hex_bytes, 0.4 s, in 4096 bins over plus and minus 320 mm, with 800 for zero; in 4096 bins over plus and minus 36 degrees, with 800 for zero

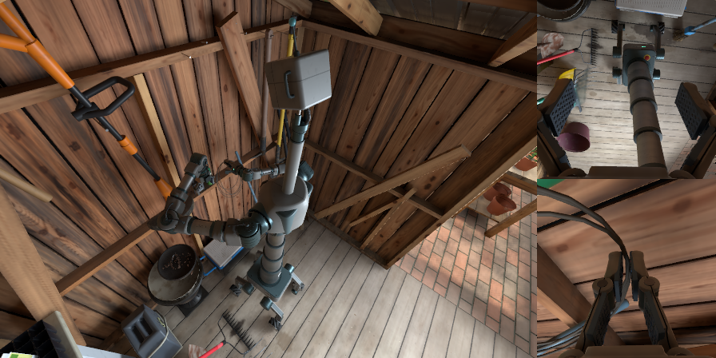R -230 1074 1129, -72 14 68, 12 -94 32, 7. L -301 986 812, 0 100 0, 58 0 81, 96. Base. Camera 2241, 4 74 68, 100 -6 0

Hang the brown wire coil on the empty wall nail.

8E0A367A07B18B085EFF9800800800800800800000800800800
